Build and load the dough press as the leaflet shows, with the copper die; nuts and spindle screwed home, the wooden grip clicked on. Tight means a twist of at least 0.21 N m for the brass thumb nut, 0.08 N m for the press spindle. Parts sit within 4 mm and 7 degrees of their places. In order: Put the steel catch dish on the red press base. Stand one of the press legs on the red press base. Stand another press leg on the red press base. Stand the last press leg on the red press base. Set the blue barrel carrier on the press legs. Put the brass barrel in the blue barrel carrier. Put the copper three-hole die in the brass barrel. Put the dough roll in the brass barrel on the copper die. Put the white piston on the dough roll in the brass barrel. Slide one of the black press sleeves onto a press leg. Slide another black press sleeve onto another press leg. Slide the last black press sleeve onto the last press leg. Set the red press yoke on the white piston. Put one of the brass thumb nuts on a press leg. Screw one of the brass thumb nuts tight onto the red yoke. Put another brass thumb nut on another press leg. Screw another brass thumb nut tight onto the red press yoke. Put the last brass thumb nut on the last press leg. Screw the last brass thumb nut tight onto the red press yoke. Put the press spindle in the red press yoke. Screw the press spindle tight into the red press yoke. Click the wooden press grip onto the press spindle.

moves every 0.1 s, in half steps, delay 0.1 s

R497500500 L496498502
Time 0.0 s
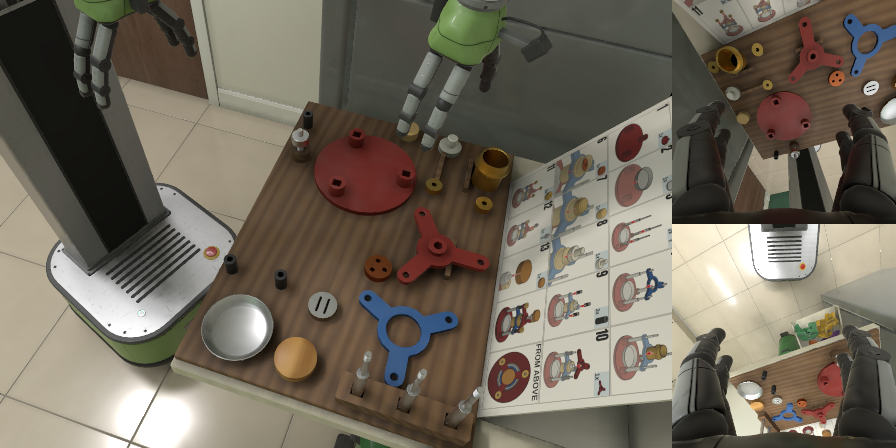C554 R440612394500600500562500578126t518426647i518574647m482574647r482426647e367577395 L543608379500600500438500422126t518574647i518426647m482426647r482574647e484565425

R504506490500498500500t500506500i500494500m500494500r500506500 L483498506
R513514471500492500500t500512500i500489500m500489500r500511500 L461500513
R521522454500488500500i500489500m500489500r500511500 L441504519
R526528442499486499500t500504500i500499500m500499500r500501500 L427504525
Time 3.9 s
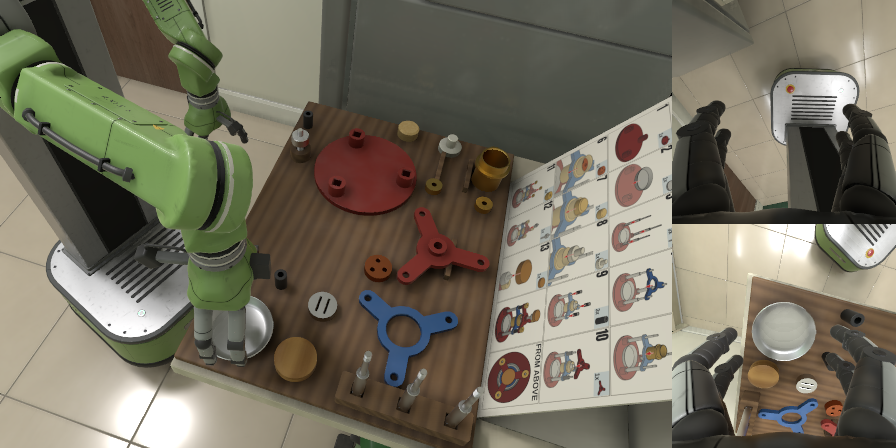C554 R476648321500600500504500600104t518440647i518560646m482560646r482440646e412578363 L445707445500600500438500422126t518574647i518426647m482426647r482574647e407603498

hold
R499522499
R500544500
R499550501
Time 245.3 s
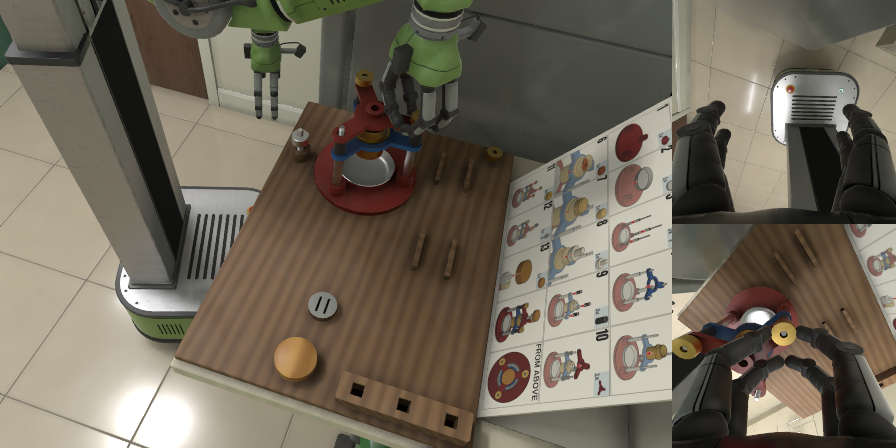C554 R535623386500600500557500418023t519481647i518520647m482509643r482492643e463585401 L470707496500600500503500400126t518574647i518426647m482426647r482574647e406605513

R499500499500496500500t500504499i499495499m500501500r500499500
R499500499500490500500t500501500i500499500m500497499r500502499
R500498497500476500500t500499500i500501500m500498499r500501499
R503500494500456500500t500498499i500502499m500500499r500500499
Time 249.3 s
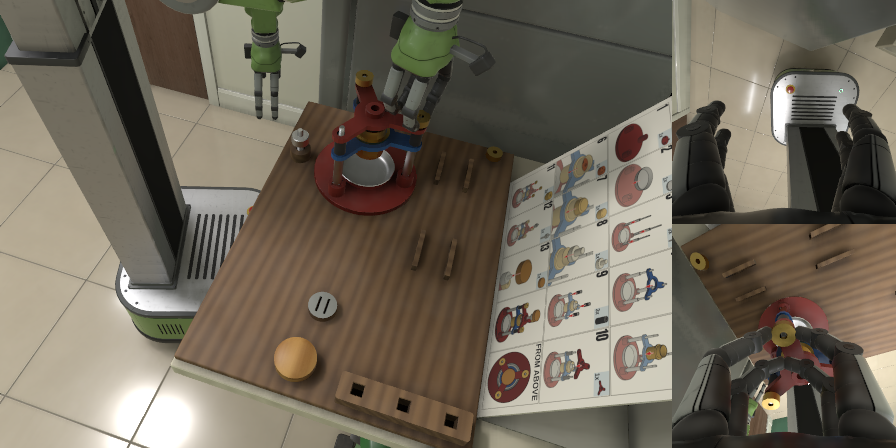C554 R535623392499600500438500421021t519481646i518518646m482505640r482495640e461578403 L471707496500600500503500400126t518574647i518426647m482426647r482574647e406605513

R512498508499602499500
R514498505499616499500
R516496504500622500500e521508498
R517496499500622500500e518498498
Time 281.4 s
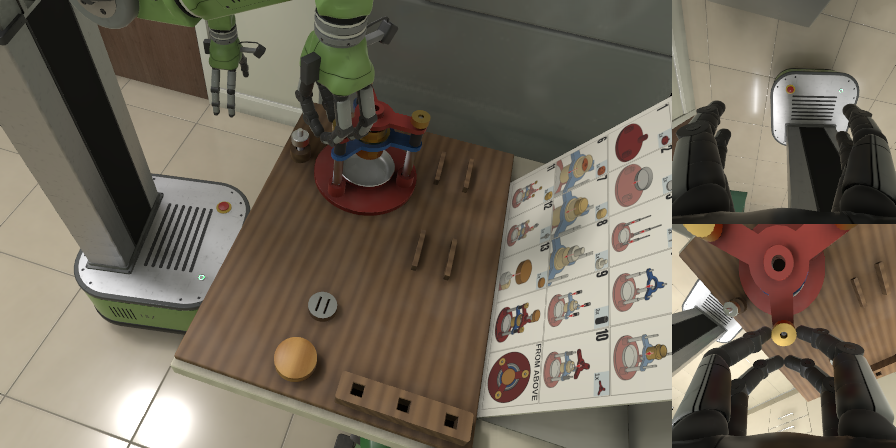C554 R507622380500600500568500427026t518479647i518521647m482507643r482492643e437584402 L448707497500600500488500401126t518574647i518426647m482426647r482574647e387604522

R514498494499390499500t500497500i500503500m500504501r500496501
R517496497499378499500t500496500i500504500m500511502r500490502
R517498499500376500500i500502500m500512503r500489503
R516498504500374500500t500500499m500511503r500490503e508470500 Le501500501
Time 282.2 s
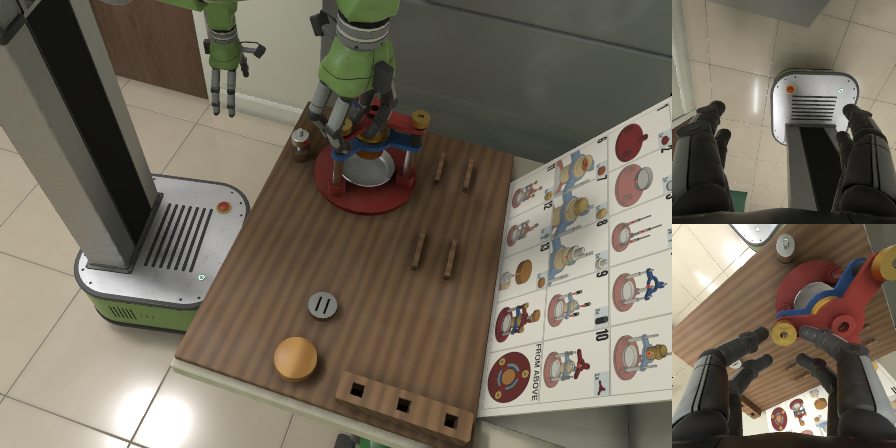C554 R513622380499600500570500572032t518476647i518524647m482523646r482477646e441575401 L448707497500600500488500401126t518574647i518426647m482426647r482574647e387603522

R502498518501374499500m500501500
R498498520501374499500
R494498519500376500500
R489498517499376499500e489496509
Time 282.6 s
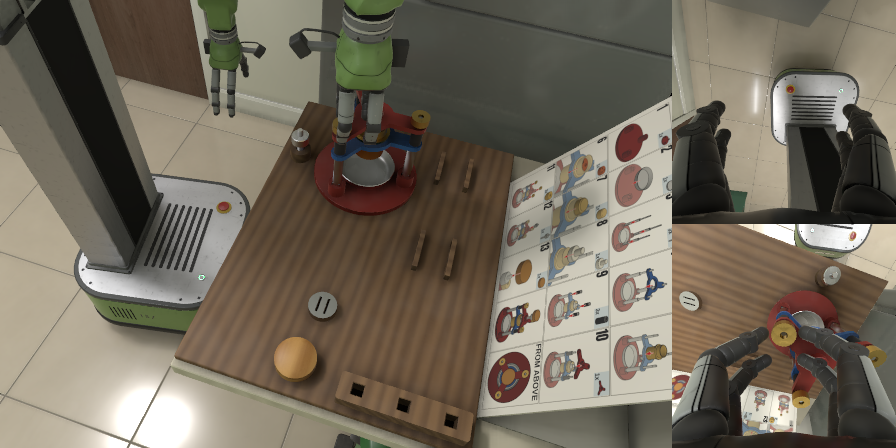C554 R514622384500600500476500597032t518476647i518524647m482524646r482477646e440570403 L448707497500600500488500401126t518574647i518426647m482426647r482574647e387603522

R485500516500376500500e488508508
R483498512500374500500e487514505 Le499502501
R482498508500374500500e486510503
R480500504500376500500e483508503
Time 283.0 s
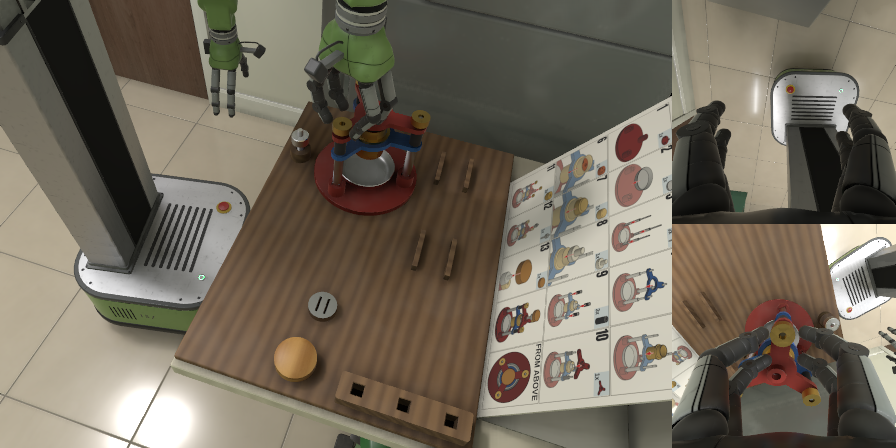C554 R512622386500600500409500542032t518476647i518524647m482524646r482477646e437572404 L448706497500600500488500401126t518574647i518426647m482426647r482574647e387604522

R479500502501374501500e482506502
R479498497501374501500e486510501 Le500498500
R480498492500374500500e487508499
R484500488500374500500e490508499
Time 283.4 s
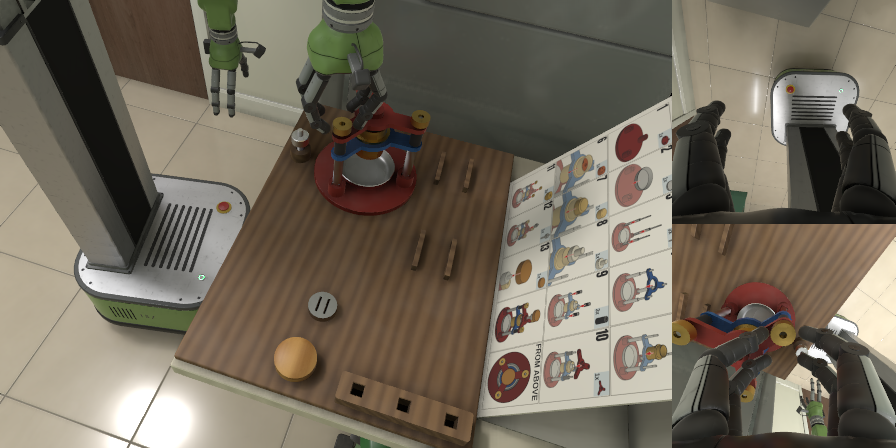C554 R508622386500600500411500455032t518476647i518524647m482524646r482477646e434574405 L448706497500600500488500401126t518574647i518426647m482426647r482574647e387604522

R487500488500374500500e494508497 Le500500500
R490498485500374500500e496502496
R494498483500384500500
R495500487500424500500
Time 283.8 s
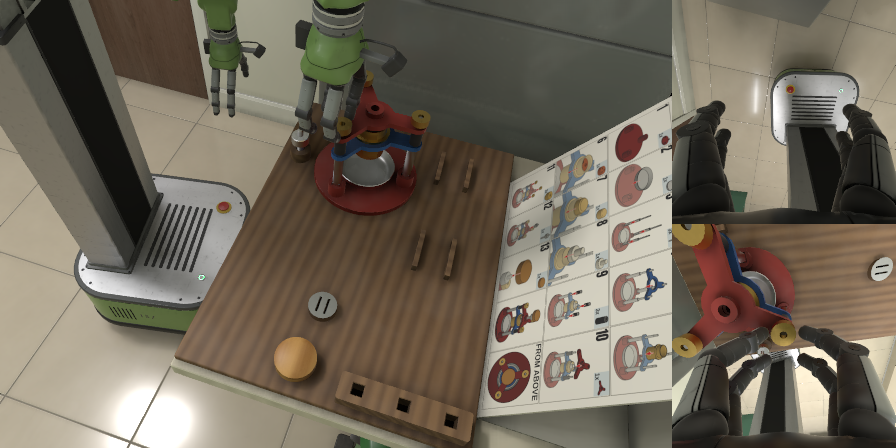C554 R506622384500600500469500405032t518476647i518524647m482524646r482477646e433574404 L448706497500600500488500401126t518574647i518426647m482426647r482574647e387604522

R498500496500470500500
R497498500
hold
Rt500503500i500497500m500498500r500502500
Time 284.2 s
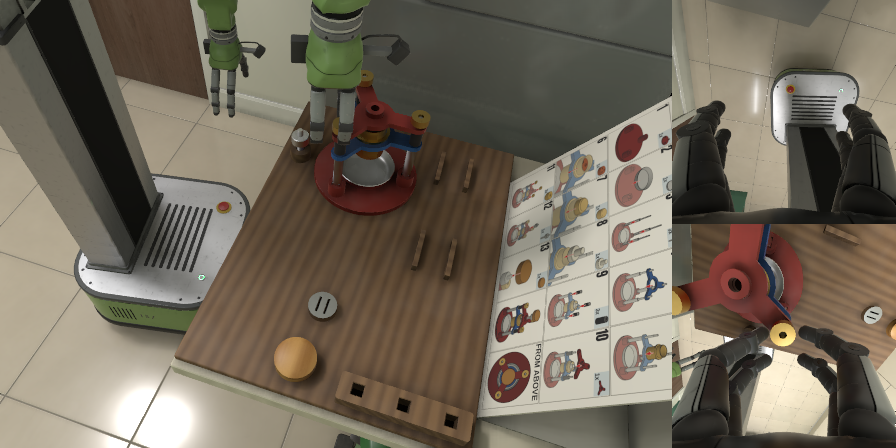C554 R505622382500600500502500400032t518476647i518524647m482524646r482477646e432573404 L448707497500600500488500401126t518574647i518426647m482426647r482574647e387603522

Rt500505500i500495500m500495500r500504500
Rt500505500i500495500
R499498501500502500500t500505500i500495500m500495500r500504500
Rt500502499i500498499m500499500r500501500
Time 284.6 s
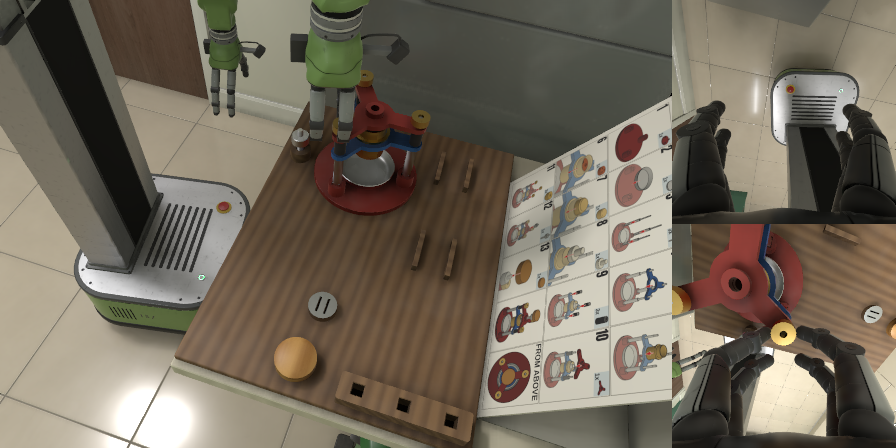C554 R505622382500600500502500400025t518479647i518521647m482520646r482480646e432573404 L448707497500600500488500401126t518574647i518426647m482426647r482574647e387603522

R497500500500504500500t500511496i500484494m500486495r500514495
R499500501500512500500t500520491i500471486m500474488r500526488
R499498504500534500500t500523489i500468484m500472485r500528485
R499498510500560500500t500523490i500469486m500482491r500518491
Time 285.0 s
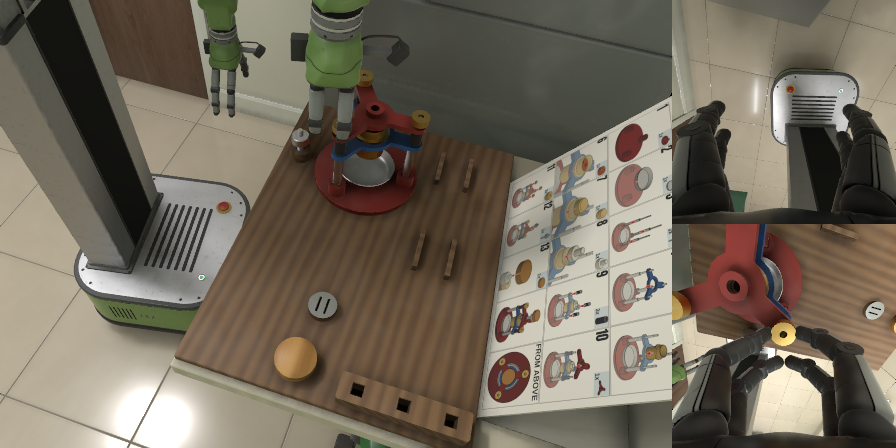C554 R505622383500600500495500400022t518481646i518519646m482505641r482494641e432573404 L448707497500600500488500401126t518574647i518426647m482426647r482574647e387603522

R503498514500590500500t500520492i500473488m500488495r500512495
R508498515499612499500t500519493i500474489m500490496r500510496
R509498514499624499500t500517493i500475490m500491496r500509496
R513498512500626500500t500516494i500478491m500493497r500507497
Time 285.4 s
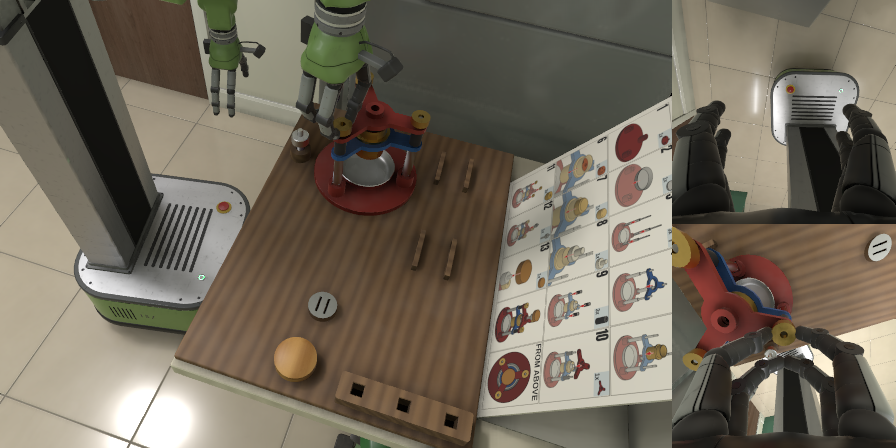C554 R506622386500600500434500425022t518481646i518519646m482505642r482494642e434576404 L448707497500600500488500401126t518574647i518426647m482426647r482574647e387603522

R514498508500624500500t500515495i500480493m500495498r500505498
R516498504500624500500t500513496i500482494m500497499r500503499
R517498499500626500500i500483494m500498499r500502499
R515500495500626500500t501511496i500485495m500499500r500501500e521508495
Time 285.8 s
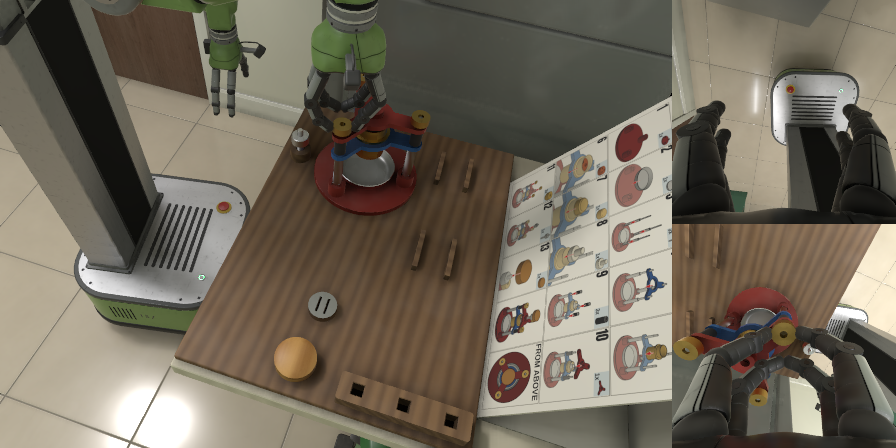C554 R510622387500600500400500505022t518481647i518519647m482506642r482494642e438581404 L448707497500600500488500401126t518574647i518426647m482426647r482574647e387603522

R514500491499626499500t501509497i500487496m500502501r500498501e514500497
R511500488499624499500t501508497i500489496m500503501r500497501e513498495
R508500486500624500500t500507497i500491497m500504501r500496501e515504492 Le499500501
R505500483500626500500m500504501r500496501e511502494
